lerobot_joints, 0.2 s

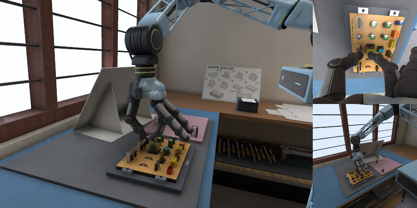R joints 18 64 61 113 -67 56 -103, 570 264 89, -9 -1 -100, -100 -4 9, 11, tips 0 -16 173, 30 124 157, 0 18 178, -30 123 159. Torso joints 597. Base. Camera 346 827 330, 33 -92 -23, -94 -35 6
{"j1.pos": 18.5, "j2.pos": 63.6, "j3.pos": 60.9, "j4.pos": 113.4, "j5.pos": -67.2, "j6.pos": 56.0, "j7.pos": -103.2, "grip.pos": 7, "thumb_x.pos": 0.0, "thumb_y.pos": -16.4, "thumb_z.pos": 173.4, "index_x.pos": 30.3, "index_y.pos": 124.4, "index_z.pos": 156.9, "middle_x.pos": 0.0, "middle_y.pos": 18.1, "middle_z.pos": 177.6, "ring_x.pos": -30.3, "ring_y.pos": 122.8, "ring_z.pos": 158.8, "t1.pos": 597.0, "forward.pos": 0.0, "left.pos": 0.0, "turn_left.pos": 0.0}

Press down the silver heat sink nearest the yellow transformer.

{"j1.pos": 18.3, "j2.pos": 64.3, "j3.pos": 60.7, "j4.pos": 112.9, "j5.pos": -66.4, "j6.pos": 56.5, "j7.pos": -104.0, "grip.pos": 13, "thumb_x.pos": 0.0, "thumb_y.pos": -25.4, "thumb_z.pos": 178.3, "index_x.pos": 30.3, "index_y.pos": 123.6, "index_z.pos": 157.4, "middle_x.pos": 0.0, "middle_y.pos": 18.2, "middle_z.pos": 177.6, "ring_x.pos": -30.3, "ring_y.pos": 125.4, "ring_z.pos": 156.2, "t1.pos": 596.0, "forward.pos": 0.0, "left.pos": 0.0, "turn_left.pos": 0.0}
